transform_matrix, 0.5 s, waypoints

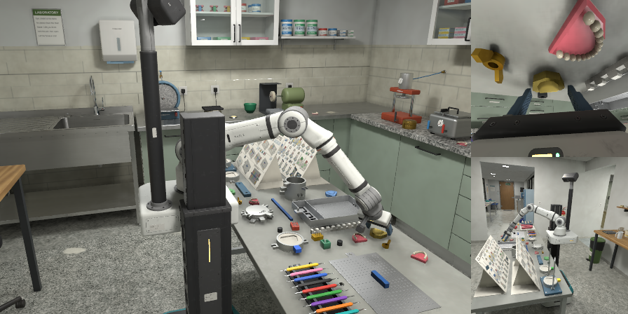R -214 -673 24, 32 -54 -78, 86 51 0, 73. Base. Camera -1271 205 713, 92 -26 -30, -27 -96 0
matrix: -0.394 0.862 0.318 -0.214 0.672 0.507 -0.540 -0.673 -0.627 0.001 -0.779 0.024; gripper: 0.073
base: 0.000 0.000 0.000

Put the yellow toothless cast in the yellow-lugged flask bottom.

matrix: -0.395 0.862 0.317 -0.214 0.671 0.506 -0.541 -0.673 -0.627 -0.001 -0.779 0.023; gripper: 0.033
